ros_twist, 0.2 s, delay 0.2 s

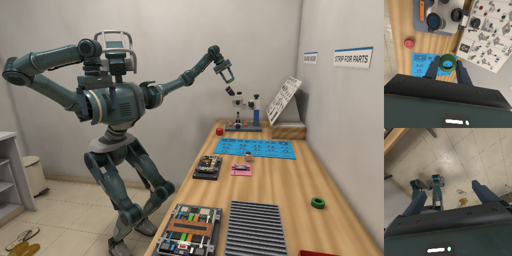R 337 -343 332, 0 0 -100, 0 -100 0, 110. L 460 527 357, 44 20 -88, 81 32 48, 38. Base. Camera 1073 -823 484, -54 79 -29, 83 55 -5

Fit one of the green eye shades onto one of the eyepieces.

right_twist: {linear: {x: 0.000, y: 0.000, z: 0.000}, angular: {x: 0.00, y: 0.00, z: 0.00}}
right_gripper: {position: 0.110}
left_twist: {linear: {x: -0.121, y: 0.086, z: -0.061}, angular: {x: 0.09, y: -0.24, z: 0.02}}
left_gripper: {position: 0.000}
cmd_vel: {linear: {x: 0.000, y: 0.000}, angular: {z: 0.00}}
